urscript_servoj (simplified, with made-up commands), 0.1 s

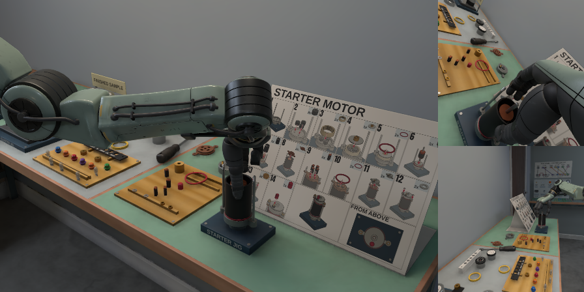R joints 4 45 55 46 -101 -88, 710 112 135, 0 14 -99, -4 99 14, 63, tips 20 15 149, 31 97 150, 9 97 150, -13 49 80. Torso joints 733. Base. Camera 764 -689 580, -10 90 -42, 99 11 -1
servoj([0.0640, 0.7802, 0.9557, 0.8032, -1.7566, -1.5340])
rq_move(114)
set_thumb([0.020, 0.015, 0.149])
set_index([0.031, 0.097, 0.150])
set_middle([0.009, 0.097, 0.150])
set_ring([-0.013, 0.049, 0.080])
set_torso([0.733])
set_base([0.000, 0.000, 0.0000])

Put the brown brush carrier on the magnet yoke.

servoj([0.0641, 0.7888, 1.0165, 0.8144, -1.8059, -1.4823])
rq_move(115)
set_thumb([0.020, 0.014, 0.149])
set_index([0.031, 0.098, 0.150])
set_ring([-0.013, 0.049, 0.079])
set_base([0.000, 0.000, -0.0006])
